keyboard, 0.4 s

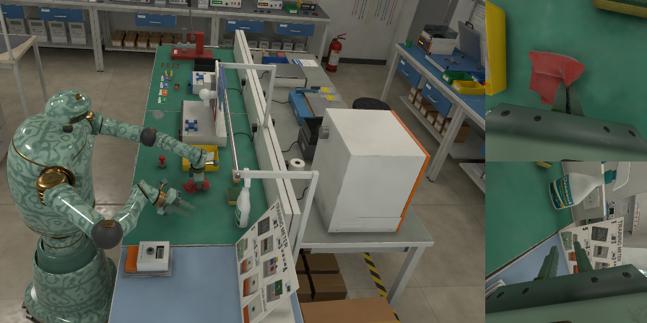R -106 1138 1215, 86 50 10, 50 -87 4, 30. L -92 1259 1535, 4 97 23, 12 22 -97, 4. Base. Camera 2107, 6 58 81, 100 -9 0

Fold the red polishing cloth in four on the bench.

L> d3 f15 s21 i1
